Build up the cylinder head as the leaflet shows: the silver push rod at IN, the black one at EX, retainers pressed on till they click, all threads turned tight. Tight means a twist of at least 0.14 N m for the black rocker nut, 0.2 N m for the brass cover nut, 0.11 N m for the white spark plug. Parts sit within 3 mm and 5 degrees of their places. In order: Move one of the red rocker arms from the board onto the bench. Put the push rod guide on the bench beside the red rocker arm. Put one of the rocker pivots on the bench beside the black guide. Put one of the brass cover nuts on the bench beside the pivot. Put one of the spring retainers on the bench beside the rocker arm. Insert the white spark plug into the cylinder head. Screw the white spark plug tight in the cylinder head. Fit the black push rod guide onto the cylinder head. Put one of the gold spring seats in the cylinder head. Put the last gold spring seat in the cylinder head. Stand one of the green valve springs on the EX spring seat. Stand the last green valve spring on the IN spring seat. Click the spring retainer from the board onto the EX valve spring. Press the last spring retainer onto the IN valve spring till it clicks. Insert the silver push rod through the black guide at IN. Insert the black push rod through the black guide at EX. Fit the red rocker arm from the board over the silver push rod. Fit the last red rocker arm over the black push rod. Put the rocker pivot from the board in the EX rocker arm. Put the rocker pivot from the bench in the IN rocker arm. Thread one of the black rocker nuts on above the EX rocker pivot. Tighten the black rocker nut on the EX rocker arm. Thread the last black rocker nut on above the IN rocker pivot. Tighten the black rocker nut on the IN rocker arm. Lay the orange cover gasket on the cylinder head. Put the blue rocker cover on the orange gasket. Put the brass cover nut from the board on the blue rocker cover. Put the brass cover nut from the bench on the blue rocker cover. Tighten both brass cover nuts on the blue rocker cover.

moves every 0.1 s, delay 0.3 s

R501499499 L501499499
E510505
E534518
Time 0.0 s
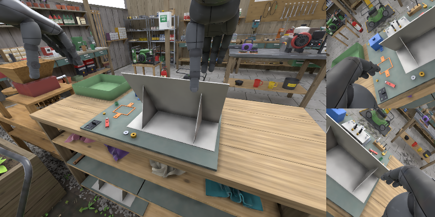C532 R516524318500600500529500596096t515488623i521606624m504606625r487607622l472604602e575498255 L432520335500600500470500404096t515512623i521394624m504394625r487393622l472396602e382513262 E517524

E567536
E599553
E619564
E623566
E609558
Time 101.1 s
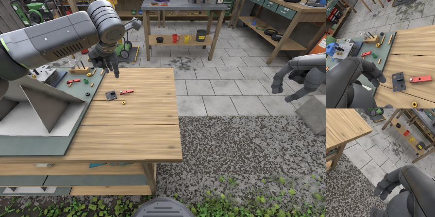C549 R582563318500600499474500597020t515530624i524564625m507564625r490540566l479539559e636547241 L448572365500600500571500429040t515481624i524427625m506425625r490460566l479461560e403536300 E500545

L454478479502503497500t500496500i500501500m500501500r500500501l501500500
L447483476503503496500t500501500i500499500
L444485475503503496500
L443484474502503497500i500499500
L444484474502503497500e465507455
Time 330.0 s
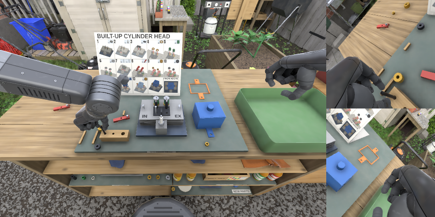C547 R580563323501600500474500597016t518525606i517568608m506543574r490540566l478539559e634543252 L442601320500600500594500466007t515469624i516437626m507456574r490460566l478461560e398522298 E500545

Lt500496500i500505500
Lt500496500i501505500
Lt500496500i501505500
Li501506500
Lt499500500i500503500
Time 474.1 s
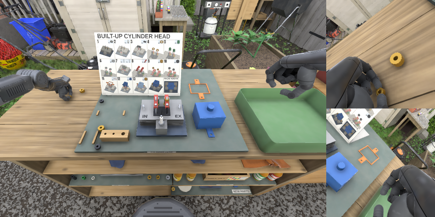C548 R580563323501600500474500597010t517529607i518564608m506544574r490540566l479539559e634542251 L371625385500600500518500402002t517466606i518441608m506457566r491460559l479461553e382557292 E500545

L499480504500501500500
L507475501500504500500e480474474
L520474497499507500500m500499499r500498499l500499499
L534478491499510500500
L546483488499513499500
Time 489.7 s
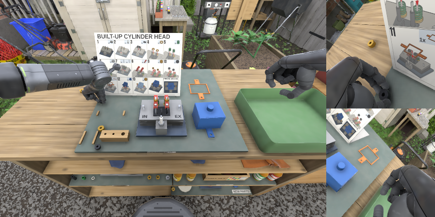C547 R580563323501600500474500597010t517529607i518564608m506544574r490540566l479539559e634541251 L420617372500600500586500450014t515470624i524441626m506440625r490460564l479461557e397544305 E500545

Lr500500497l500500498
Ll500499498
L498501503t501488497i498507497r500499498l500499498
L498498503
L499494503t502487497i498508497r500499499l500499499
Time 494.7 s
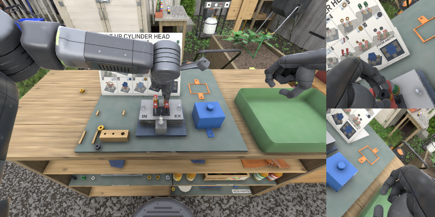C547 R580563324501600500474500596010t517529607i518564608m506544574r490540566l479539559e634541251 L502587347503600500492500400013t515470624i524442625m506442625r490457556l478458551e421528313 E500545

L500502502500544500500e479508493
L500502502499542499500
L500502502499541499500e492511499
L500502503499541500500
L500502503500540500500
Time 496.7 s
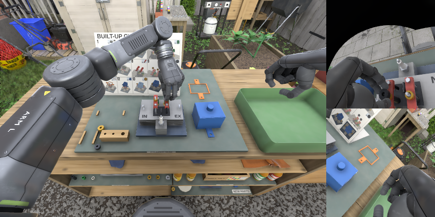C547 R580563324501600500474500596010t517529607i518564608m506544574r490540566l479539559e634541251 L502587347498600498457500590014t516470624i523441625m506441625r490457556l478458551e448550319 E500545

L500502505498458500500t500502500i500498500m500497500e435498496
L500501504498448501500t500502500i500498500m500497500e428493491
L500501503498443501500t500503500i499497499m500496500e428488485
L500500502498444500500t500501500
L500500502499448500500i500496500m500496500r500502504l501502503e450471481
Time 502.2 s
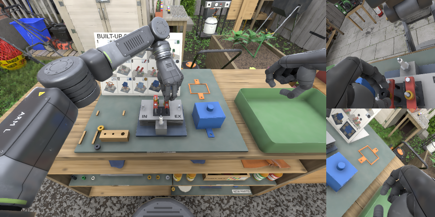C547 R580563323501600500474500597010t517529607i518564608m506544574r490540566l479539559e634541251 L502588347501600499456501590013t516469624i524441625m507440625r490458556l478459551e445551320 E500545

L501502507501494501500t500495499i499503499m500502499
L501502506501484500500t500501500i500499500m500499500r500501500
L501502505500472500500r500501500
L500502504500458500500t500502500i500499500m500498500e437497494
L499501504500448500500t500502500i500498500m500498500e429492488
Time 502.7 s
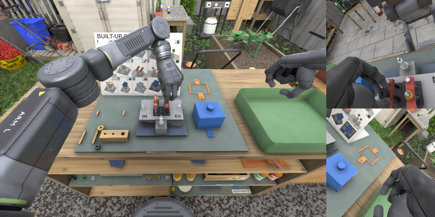C547 R580563323501600500474500596010t517529607i518564608m506544574r490540566l479539559e634541251 L502588347500600500447500585015t516470624i524440626m507439625r490458556l478459551e442551320 E500545

L498501503500443500500t500504500i500497500m500496500e432485484
L499501502500444499500t500502500i500497499
L500501502500450499500e456468481
L500501502500455499500t500499500i500497500m500498500r500501502l500501502
L500501503500457499500r500501506l501502505e481454483
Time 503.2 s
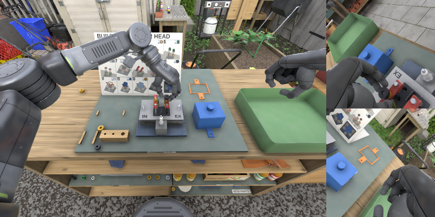C548 R580563323501600500474501596010t517529607i518564608m506544574r490540566l479539559e634541251 L502588347499600500402499521023t516474624i524436626m506436625r490458556l478459551e421550316 E500545

L500501503500459499500i499499500r500500505
L499500503500461500500r500500503
L500501502500459500500r500500502l500500502e506469493
L500500503500456500500r500500502e511489501
L500500503500452500500r500500502l500500502e518499507
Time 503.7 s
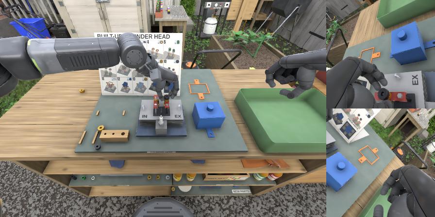C547 R580563324501600500474500597010t517529607i518564608m506544574r490540566l479539559e634541251 L502588347500600500417500445025t516473624i524433625m507433625r490459561l479461556e409536310 E500545

L500500504500448500500r500500502
L500500503500444500500t499500500r500500502l501500502e543479506
L500501503500443500500
L500500502500442501500e554480502
L500500502499443501500e555482499
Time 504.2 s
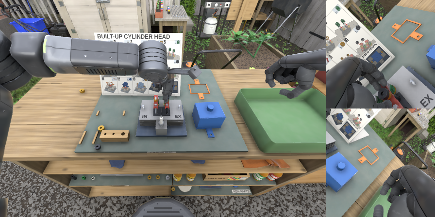C547 R580563324501600500474501597010t517529607i518564608m506544574r490540566l479539559e634541251 L502588347501600500497500400025t515473624i523434625m507433625r490459565l479461559e423531314 E500545

L500501502499443501500r500501501e552488497
L501502502499442500500e546502499
L501502501499444500500t500497500i500502500m500502500
L501501502499448501500t500495500i500504500m500504500e534501495
L501501503499455501500m500504500e529490491
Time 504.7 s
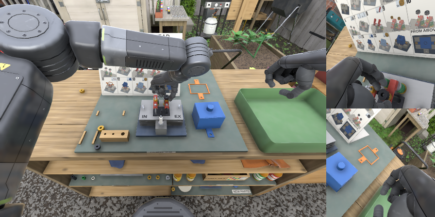C547 R579563324501600500474500597010t517529607i518564608m506544574r490540566l479539559e634541251 L502588347500600500579500439025t515473624i523434625m507433625r490460566l479461560e444528315 E500545

L502501503500472500500t500501500i500504500m500505500
Lt500501500i500504500m500505500
Li500502500m499500500
L501502503499503499500t501493498m500502498r500500499l500500499
L501502503499515500500t502486496i499504498m500505497r500500497l500500497e485490500
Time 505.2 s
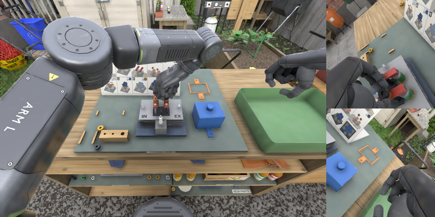C548 R579563323501600500474500596010t517529607i518564608m506544574r490540566l479539559e633541251 L502587347500600500600500508018t515471624i524438625m507437626r490460566l479461560e462532314 E500545

L501502503500530500500t502485496i499505498m500506498e476492503
L500502503500544499500t500489497m500505498r500500497l501500497
L499501503500552499500r500500497l501499497e461474497
L499501503500555499500r500500497
L500502502500556500500t500487496i499505498m499506498r500500497l500500498
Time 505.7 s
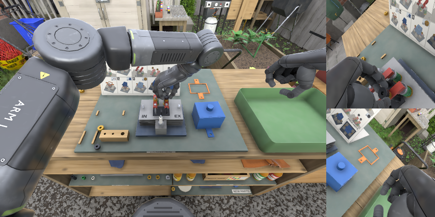C547 R579563323501600500474500596010t517529607i518564608m506544574r490540566l479539559e633541251 L502588347500600500595500468014t516468624i523439625m506439625r490460563l479461557e454531316 E500545

L500502502500556500500t500485496i499506498r500500497l500500498
L500502503499557499500t500484495l500500498
L500502502499556499500r500499498l500499498e448500491
L500501502500556499500
L500502503500553499500e456505488
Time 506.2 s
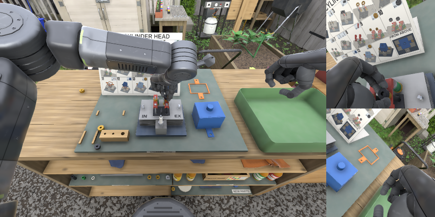C547 R580563324501600500474500596010t517529607i518564608m506544574r490540566l479539559e634541251 L502588347500600500522500403014t515468624i523439625m506440624r490460559l479460553e430528315 E500545

L500502503499550499500t500485495i499507498m500506497r500499499l500499499
L500501503499548499500
L500502503499544499500
L500501503500543500500r499499499
L500501503500542500500e496509500
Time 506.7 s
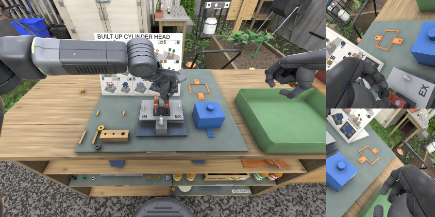C547 R580563324501600500474500597010t517529607i518564608m506544574r490540566l479539559e634541251 L502588347500600500434500425013t515468624i523439625m506439624r490459557l478458551e411536311 E500545

L500502504500541500500
L500501504500543500500
L500501504500547500500e517512508
L500502504500553500500e529508511
L501502504500555500500e538502511
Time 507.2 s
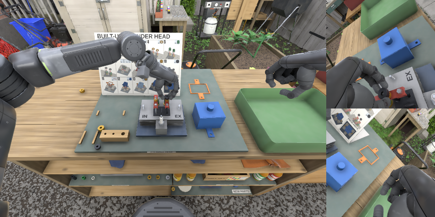C547 R580563323501600500474500597010t517529607i518564608m506544574r490540566l479539559e634541251 L502588347500600500401500484013t515468624i523440625m506440624r490458556l478458551e410545312 E500545

L501501505500555500500t499485495m500505498r500499499e544497509
L502501506500552500500e547492506
L502502507501544501500
L502501506501527501500
hold
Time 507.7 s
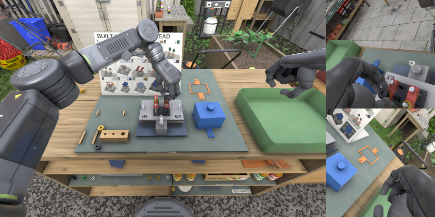C548 R580563323501600500474500597010t517529607i518564608m506544574r490540566l479539559e634541250 L502588347501600500429501571013t515468624i524439625m506440624r490458556l478458551e431552319 E500545

hold
hold
L502501506500499501500t498490497i499505498m500504499
L502501506500495501500t499497500i500501500m500501500
L501502505500484502500t500501500i500499500m500499500
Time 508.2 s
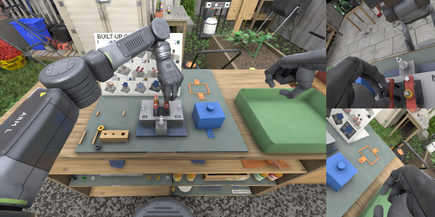C547 R580563323501600500474500596010t517529607i518564608m506544574r490540566l479539559e634541251 L502588347502600500456501590013t515468624i524439625m506440624r490457556l478458551e445551319 E500545

L501502504500472502500t500501500i500499500
L499502504500458501500t500501500i500498500m500498500e435496493
L498501503500449500500t500501500i500498500m500497500e428491488
L498501502500445500500t501502500i500498500m500497500
L500501502500446500500t500501500i500498500r500500501l500500501e443478481
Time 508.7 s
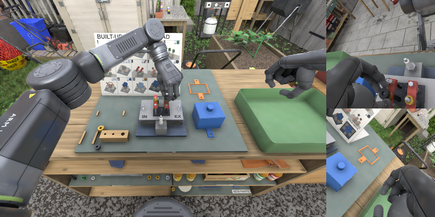C547 R580563324501600500474500596010t517529607i518564608m506544574r490540566l479539559e634541251 L503588347500600500431500573018t515471624i524437625m506439624r490457556l478458551e438552319 E500545

L500501502500450499500t500501500i500498500m500498500r500500503l500502504e456467481
L500501502500454499500t500501500i500498500m500498501r500503505l500501503
L500501503500458500500r500502506l501502505e481458484
L500501504500459500500r500501503l501500503
L499501504500460499500m501499500r500500502l500500503
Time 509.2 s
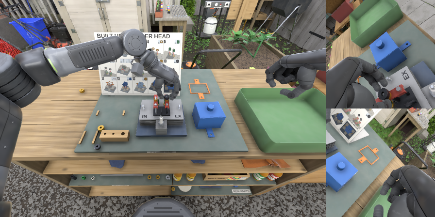C548 R580562323501600500474500596010t517529607i518564608m506544574r490540566l479539559e634541251 L503588346500600500402500479023t515472624i524434625m506434625r490458559l478460554e411543312 E500545

L499502502500460500500r500500502l500500502e504471493
L499500502500457500500e510490501
L500500504500453500500r500500502l501500501e519495506
L500499504500449500500r500500502l501500501e531487507
L500500503500444500500r500500502e543478506
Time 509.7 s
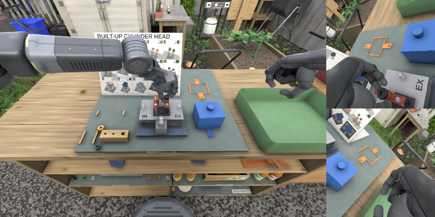C547 R580563323501600500474500596010t517529607i518564608m506544574r490540566l479539559e634541251 L502588346499600500436499423025t515473624i524433625m507433625r490460563l478460558e411532310 E500545

L500500503500443500500l500501501
L500501502500443501500e554479502
L500501502499442501500e557481499
L500501502499442501500e553487497
L501501502499442500500e546504500
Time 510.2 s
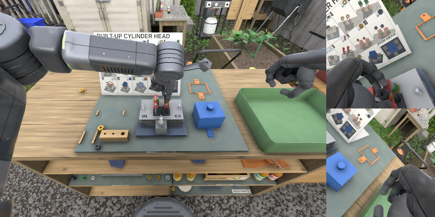C547 R580563323501600500474500597010t517529607i518564608m506544574r490540566l479539559e634541251 L502588347501600500536500407025t515473624i524433625m507433625r490460566l479461560e433529315 E500545

L501501502499444500500t500498500i500502500m500502500
L501502502499447500500t500495500i500504500m500505500e535502496
L502502502499453501500i500504500m500505500e530489490
L502501502499471501500t500498500i500505500m500505500
Lt500501500i500505500m500505500
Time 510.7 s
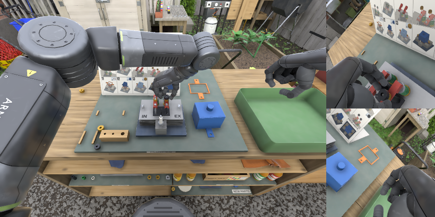C548 R579563323501600500474500597010t517529607i518564608m506544574r490540566l479539559e634541251 L502588347501600500597499474023t515472624i524434625m507434625r490460566l478461560e452532316 E500545

L500502504500498499500i500502500m500501500
L500502504500502499500t501493498i499501499m499503498r500500499
L501502503500514499500t501485496i499504498m499505497r500500497l501500498
L501502503500529500500t502481494i498506497m499508496e476490502
L500502502500543500500t501483495i499507498r500500497l501499497e466492504
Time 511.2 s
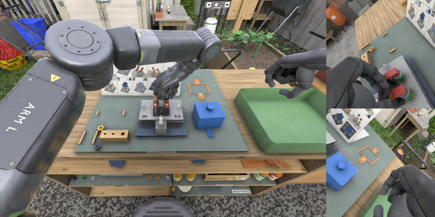C547 R579563323501600500474500596010t517529607i518564608m506544574r490540566l479539559e634541251 L502588347500600500600500508017t515471624i524440625m506439626r490460566l478461560e462533314 E500545

L500501503500552499500m500507497r500500497e460482500
L500501503500556499500l501500497e460470494
L500502502499557500500t500484495r500500497l500500498
L500502502499556500500
L500502503499556499500r500499497l500500498
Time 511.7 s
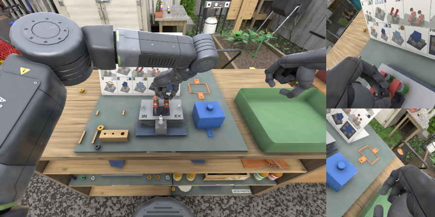C547 R579562324501600500474500596010t517529607i518564608m506544574r490540566l479539559e634541251 L502588347500600500583500444013t516468624i524440625m506440625r490460562l479460556e451531316 E500545

L500502502500556499500
L500502502500557499500t499484495r500499498l500499498e448503489
L500502502499554499500
L500502503499552499500
L500502503499548499500r500499499l500499499
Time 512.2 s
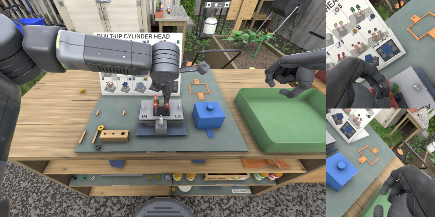C547 R580563324501600500474500596010t517529607i518564608m506544574r490540566l479539559e634541251 L502588347499600500484500401013t516468624i524440625m506440625r490459558l479460553e421530313 E500545

Re504513486 L500501503499545499500e479509493
L500502503499542499500
L500502503500541499500r499499499l500499499e493511499
L500501503500541500500
L500501504500543500500
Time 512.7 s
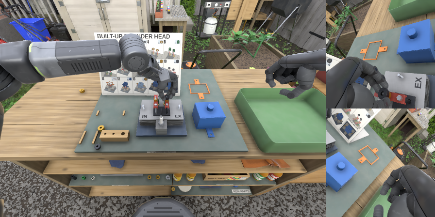C547 R580563324501600500474500597010t517529607i518564608m506544574r490540566l479539559e634541251 L502588347500600500414500448013t515468624i524440625m506440625r490458557l478459551e409540311 E500545

L500502504500548500500e517512508
L500502504500552500500e527507510
L501501505500555500500e538503511
L501502505500557500500e546498510
L502502506501553500500e547493507
